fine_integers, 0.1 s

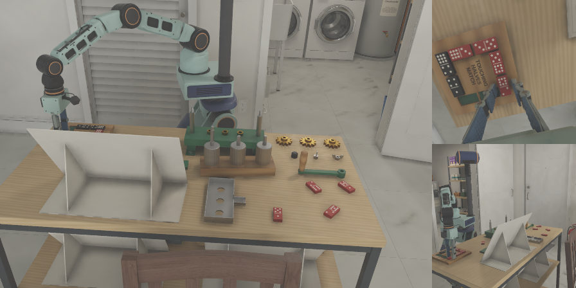R 589 360 41, 1 0 -100, 27 96 0, 40. Base. Camera 326 1730 794, -20 -83 -51, -98 22 3
58939,36037,4146,4278,31066,-31,4008,0,0,0

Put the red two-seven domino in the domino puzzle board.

58953,36047,4171,4277,31057,-49,4008,-19,4,0
